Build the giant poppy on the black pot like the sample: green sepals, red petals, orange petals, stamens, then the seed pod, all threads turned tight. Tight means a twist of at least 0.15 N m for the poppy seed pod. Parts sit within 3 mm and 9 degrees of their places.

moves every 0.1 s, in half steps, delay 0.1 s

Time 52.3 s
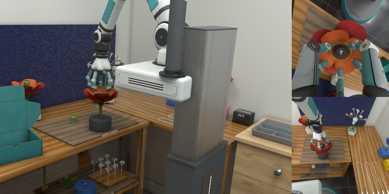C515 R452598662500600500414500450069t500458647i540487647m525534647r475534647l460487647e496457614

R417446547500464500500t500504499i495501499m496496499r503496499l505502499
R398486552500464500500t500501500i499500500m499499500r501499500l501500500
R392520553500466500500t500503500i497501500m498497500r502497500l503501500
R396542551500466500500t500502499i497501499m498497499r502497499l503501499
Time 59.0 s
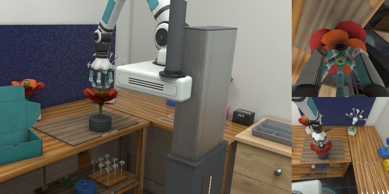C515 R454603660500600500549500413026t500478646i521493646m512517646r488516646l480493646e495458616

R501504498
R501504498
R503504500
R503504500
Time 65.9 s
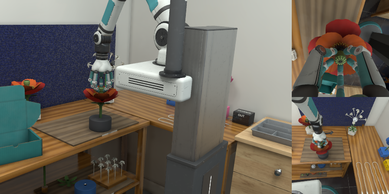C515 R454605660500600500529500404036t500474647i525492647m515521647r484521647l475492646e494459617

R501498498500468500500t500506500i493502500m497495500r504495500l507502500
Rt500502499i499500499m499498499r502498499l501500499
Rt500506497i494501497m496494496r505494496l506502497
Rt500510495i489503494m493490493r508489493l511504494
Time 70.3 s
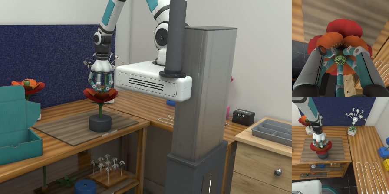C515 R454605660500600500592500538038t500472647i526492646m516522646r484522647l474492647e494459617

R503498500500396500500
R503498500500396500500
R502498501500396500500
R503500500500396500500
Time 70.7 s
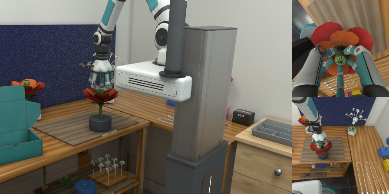C515 R454605660501600500537500593039t500472647i527492647m516522646r484522647l474491647e493459617

R503500500499396502500
R503498500499396502500
R503498500500396500500
R501498498500396500500
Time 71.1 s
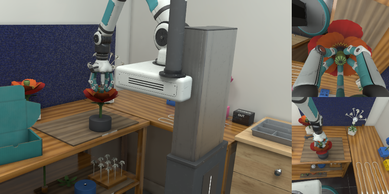C515 R454605660500600500459500591039t500472647i527492647m516522646r484522647l474491647e494459617

R500498500500396500500
R502498501500396500500
R503498500500396500500
R503498500500396500500
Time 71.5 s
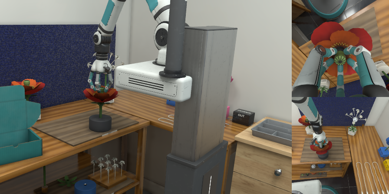C515 R454605660500600500406500533039t500472647i527492647m516522646r484522647l474491647e494459617

R503500500500396500500
R503500500500398500500
R501498498500400500500
R501498498500400500500
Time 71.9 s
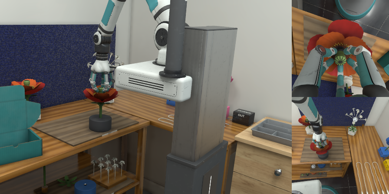C515 R454605660500600500410500457039t500472647i527492647m516522646r484522647l474491647e493459617

R503498500500400500500
R503498500500400500500
R503498500500402500500
R503498500499402502500
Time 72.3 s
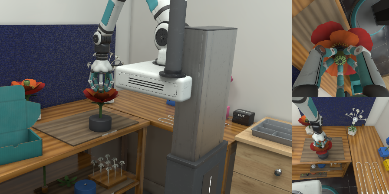C515 R454605660501600500465500406039t500472647i527492647m516522646r484522647l474491647e493459617

R503498500499400502500
R503498500502404501500t500504499i497501500m499498500r502497499l502501500
R503498500502416501500t500507499i494502500m497496500r504494499l506502500
R501498498500436500500t500510500i491503500m495493500r506492500l509503500
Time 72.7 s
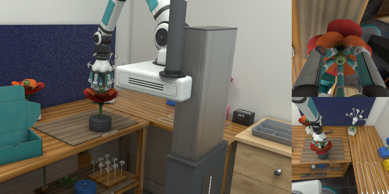C515 R454605660500600500535500406034t500476646i524492647m515521646r486520647l476492647e494459617

R500498500500466500500t500505500i494502500m494492500r503496500
R503500500t500498500i499500500m497496500r500500499l501500500
Rt500505497i493501496m497496497r504495496l505502497
Rt500509496i488503494m495493494r507490494l510504494
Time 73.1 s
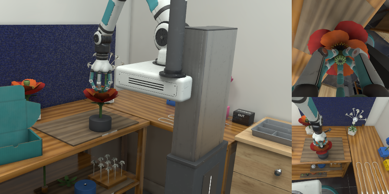C515 R454605660500600500549500413028t500477647i521493647m512517647r487518647l479493647e494459617

R501500498500510500500t500513494i484505491m492488492r510487492l516506491
R501498498500536500500t500514493i481506489m490485490r511484490l519506489
R503498500500562500500t500514493l518505490
R503498500500584500500
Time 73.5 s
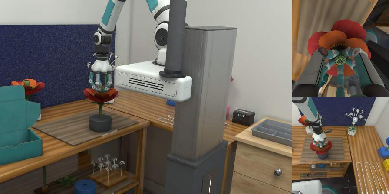C515 R454605660500600500525500403026t500479647i520494647m513517646r488517646l480494646e494459617

R503498500500596500500
R503498500500598500500
R503498500500600500500
R501498498500600500500
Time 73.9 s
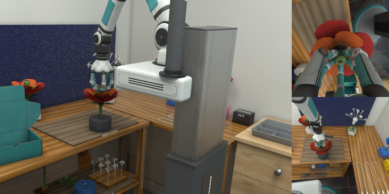C515 R454605660500600500452500412026t500479647i520494647m513517646r488517646l480494646e494459617

R501498498500600500500
R503498500500600500500
R503498500500600500500
R504498498500600500500
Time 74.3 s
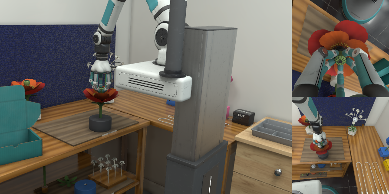C515 R454605660500600500405501470026t500479647i520494647m512517646r488517646l480494646e493459617

R504498498500600500500
R501498498500600500500
R501498498500600500500
R504498498502602501500
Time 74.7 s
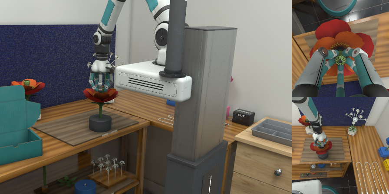C515 R454605660501600500411501545026t500479647i520494647m512517646r488517646l480494646e493459617

R502498497502604501500
R501498498499604502500
R503498500499604502500
R501498498500604500500
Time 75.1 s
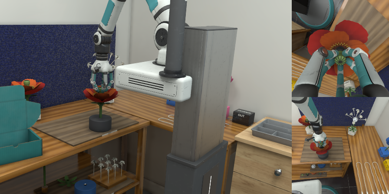C515 R454605660500600500470500595026t500479647i520494646m512517646r488517646l480494646e493459617

R501498498500604500500
R501498498500604500500
R501498498500606500500i482505490m489486490r509484491l518504490
R501498498500606500500
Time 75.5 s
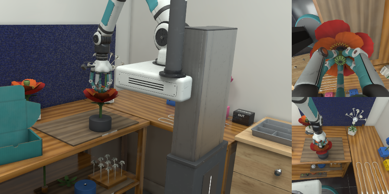C515 R454605660501600500548500588026t500479647i520494646m512517646r488517646l480494646e493459617

R503498500502604501500
R503498500502604501500
R501498498500604500500
R501498498500604500500
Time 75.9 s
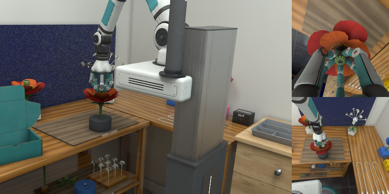C515 R454605660500600500597500526026t500479647i520494646m512517646r488517646l480493646e493459617

R501498498500604500500
R501498498500598500500t500508496i489503495m493491495r506490495l511503495
R501498498502586501500t500501499i498501499m499498499r501498499l502501499
R501498498502552501500t500499500i501500500m500501500r500501500l499500500
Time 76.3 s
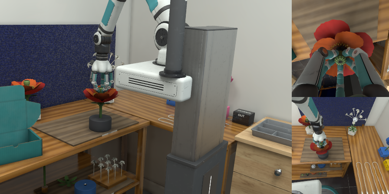C515 R454605660500600500589500454027t500478647i521494647m513518647r488517647l480493647e494459617

R501500498500494500500m500501500r499500500
R503500500500446500500t500499500r499500500l499500500
R503498500500416500500i500499500m500500499r499501500l499500500
R503498500500402500500t500496499i503498499m503503499r498504499l496499499
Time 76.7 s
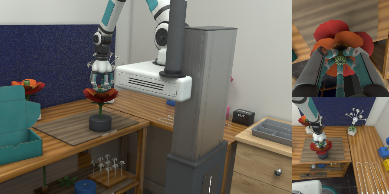C515 R454605660500600500600500493031t500476647i523494647m513520646r486519647l478493647e493459617

R501498498500400500500t500496499i504497499m504504499
R501498498500400500500t500497500m503503500r498503500l497499500
R503498500500400500500m501501501
R503498500500400500500
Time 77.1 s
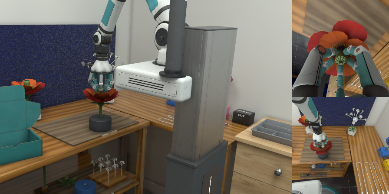C515 R454605660500600500582500557039t500473647i526491646m516523646r484522646l475492646e493459617

R503500500500400500500
R502500501500400500500
R503498500500400500500i499500500
R503498500500400500500
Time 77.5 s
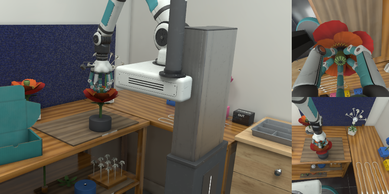C515 R454605660500600500519500598039t500473647i527491646m516522647r484522646l474492646e493459617

R503498500500400500500
R503498500500400500500
R503498500500400500500
R500498500500400500500
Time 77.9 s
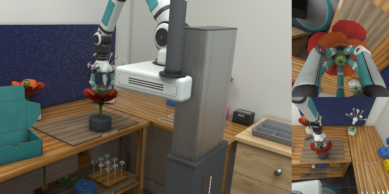C515 R454605660500600500445500584039t500472647i526491646m516522647r484522646l474492646e493459617

R500498500500400500500
R503498500498398499500
R503498500500398500500
R503500500500400500500
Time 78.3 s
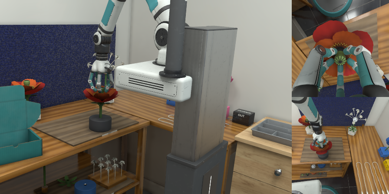C515 R454605660500600500402500521039t500473647i526491646m516522647r484522646l474492646e493459617

R503500500500400500500
R503498500500408500500t500504500i498501500m498497500r502498500l503501500
R503498500500422500500t500507500i495502500m496494500r504495500l506502500
R501498498500446500500t500510500i492503500m494492500r506492500l509503500
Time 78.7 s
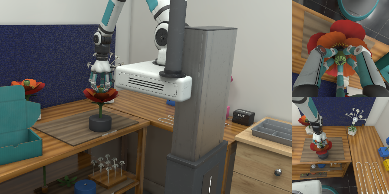C515 R454605660500600500411500453033t500476647i524492646m514520647r486520647l477493647e493459617

R501498498500476500500t500505500i491503500m497495500r503496500l505501500
Rt500500499i496502500m500499499r500500499l500500499
Rt500507497i495502497m495493496r505493496l508503496
Rt500512494i489504493m491487492r509488492l515505492
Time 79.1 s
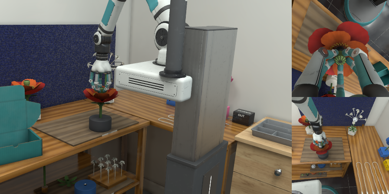C515 R454605660500600500417500444028t500478647i520493647m513518647r487518647l478493647e493459617

Ri489504493r509488493
R503498500500506500500
R503498500500528500500
R503498500500554500500
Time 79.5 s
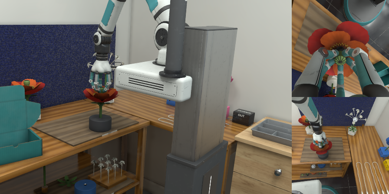C515 R454605660500600500412500452026t500479647i520493646m513517647r488518646l479494647e493459617

R503498500500580500500
R501500498500596500500t500512494i487504493m490487492r509487493l516504492
R501500498502602501500t500514493i485505491m488486490r509485491l517505490
R503500500502604501500t500515492i484506490m487484489r510484490l519506489
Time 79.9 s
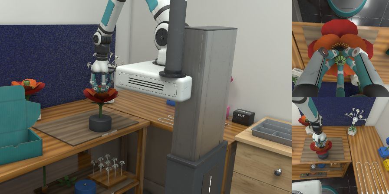C515 R454606660500600500402500519026t500479647i520493646m512517647r488518646l480494647e493459617

R503500500500604500500
R503500500499604502500i484505491l519505490
R503500500499604502500t500514493
R503500500500604500500
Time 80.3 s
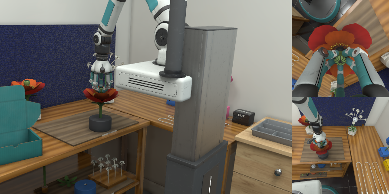C515 R454606660500600500446500584026t500479647i520493646m512517647r488518646l480494646e493459617

R503500500500604500500
R503500500500604500500
R503500500500604500500
R503502500500604500500
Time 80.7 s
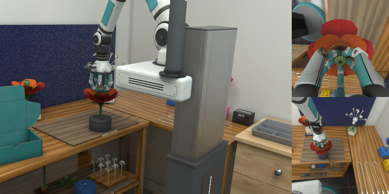C515 R454606660501600500522500598026t500479647i520493646m513517647r488518646l480494646e493459617

R503502500499604502500
R504502498499604502500
R503502500500606500500i484507491m486486489r509483490l519504490
R503502500500606500500
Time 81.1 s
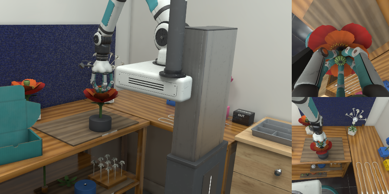C515 R454606660500600500585500552026t500479647i520492646m514516647r490518646l480495646e493460617

R501502498500600500500i484509491m484487490r506482491l519502491
R503502500500586500500l519500491
R504502498500564500500i486512491m480490490r503479491l520496491
R504502498500534500500i488514491r502479491l521494490
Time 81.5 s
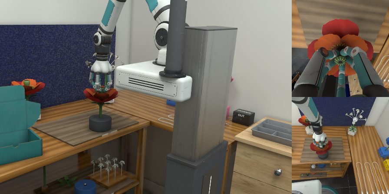C515 R454606660500600500600500492026t500479647i518489646m516513646r492520646l479499646e493460617

R503502500500512500500i488516491m479492490r501478490l522492490
hold
Ri489517491m478493490r500477490l522491490
Rt500510496i491509495m487493494r503486494l515496494
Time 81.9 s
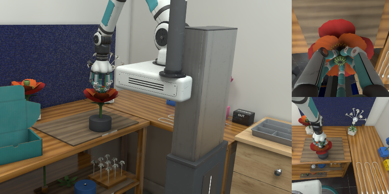C515 R454606660500600500599500488026t500479647i518489646m516514646r492519646l479498646e493460617

R502502497t500502499i498503499m497499499r500496499l504499499
Rt500499500i500499500m501500500r500501500l500501500
Ri501500500m500501500l499500500
Rr499500500
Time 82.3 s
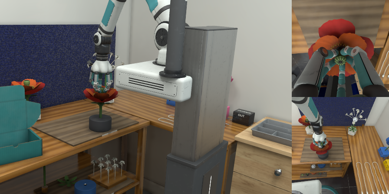C515 R454606660500600500599500487030t500477647i519488646m518515647r492521647l478499647e493460617

Rt500499499i501501499m499501499r499500499l499499499
R503500500t500496499i503500499m501503499r497502499l497498499
Rt500494500i507501500m501507500r494503500l495496500
Rt500496500i508502501m500507500r494502501l497495501
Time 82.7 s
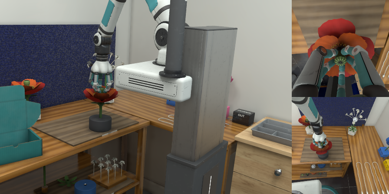C515 R454606660500600500599500487035t500474647i523488645m518518646r489523646l475497646e493460617

Ri505502501m499505500r496500501
Ri501502500m498502500r498499500l500497500
Ri499502500r499499500
Rr499499500
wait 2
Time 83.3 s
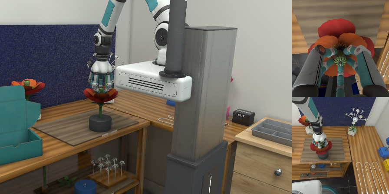C515 R454606660500600500599500487040t500472647i526492646m516523646r484522647l474492646e493460617

Rt500498500i503499500m501502500r498502500l497499500
R503498500500498500500t500494500i506498500m504505500r496505500l494498500
Rt500491500i509497500m505508500r494508500l491497500
R501494498t500490500i510497500m507509500r493509500l490496500
R499468502503500502500t500489500i511496500m507509500r493510500l489496500
R498438506506502505500t500491500i509497500m506507500l491497500
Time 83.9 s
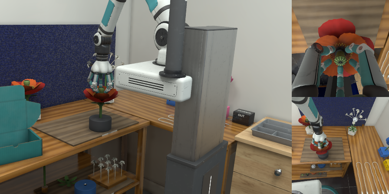C515 R454605660500600500599500487060t500461647i536488646m522531646r478531647l464488646e494458616

R495410509519502518500t500495500r497505500
R493398509534500532500
R494410508545500540500
R495432506550500547500
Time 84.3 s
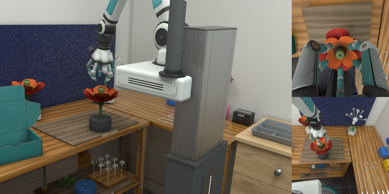C515 R451585663483597519597520489074t500455647i543486646m527536647r474537647l457486646e509446600

R498448503543500542500
R504456501535500533500
R504474498522500520500
R503490500
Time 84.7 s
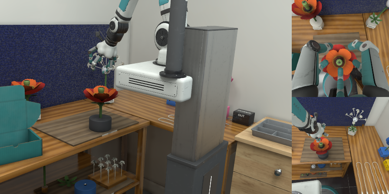C515 R451574664458578546588548499075t500455647i543486646m527536647r473537647l457486646e517442591

hold
R502500501
hold
hold
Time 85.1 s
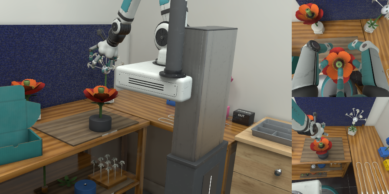C515 R450574664457577548587549500075t500455647i543486646m527536647r473537647l457486646e517442591

hold
hold
hold
hold
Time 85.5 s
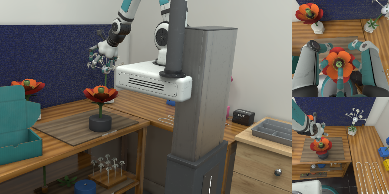C515 R450574664457577548587549500075t500455647i543486646m527536647r473537647l457486646e517442591

hold
hold
hold
hold
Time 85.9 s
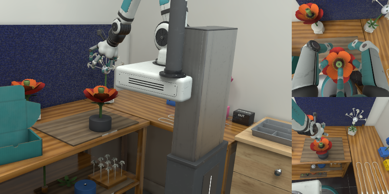C515 R450574664457577548587549500075t500455647i543486646m527536647r473537647l457486646e517442591

done
